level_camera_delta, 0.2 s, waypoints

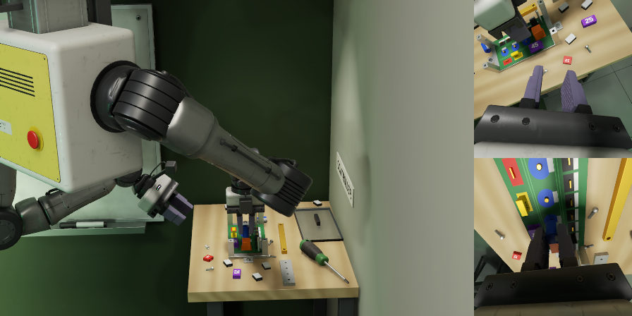R 6 832 1759, 0 100 0, 100 0 3, 16. L -151 773 1718, 78 61 -13, -42 36 -83, 29. Base. Camera 884, -1 34 94, 100 2 0

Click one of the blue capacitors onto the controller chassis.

R500504500500501500484 L501500500500500500500 B500500500
